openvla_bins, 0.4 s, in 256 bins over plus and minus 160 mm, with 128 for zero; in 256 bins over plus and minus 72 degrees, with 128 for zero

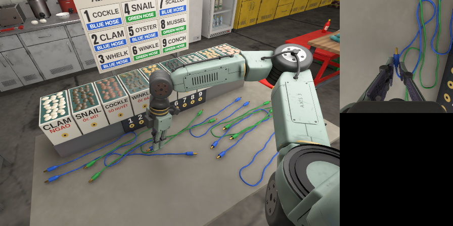R -49 113 680, -9 81 58, -57 -52 64, 14. Base. Camera 608, -6 -74 -67

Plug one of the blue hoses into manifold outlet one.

107 124 136 132 176 172 0 128 128 128
